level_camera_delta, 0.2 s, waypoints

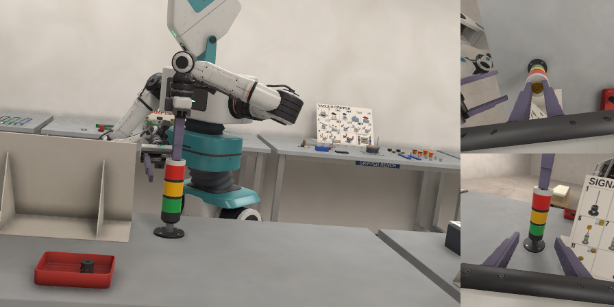R -157 378 1725, 25 34 -91, -96 0 -27, 80. L -122 282 1600, 0 100 0, 16 0 -99, 24. Base. Camera 514, 2 16 99, 99 -11 0

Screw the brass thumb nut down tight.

R500500500 L500500500500500500526 B500500500
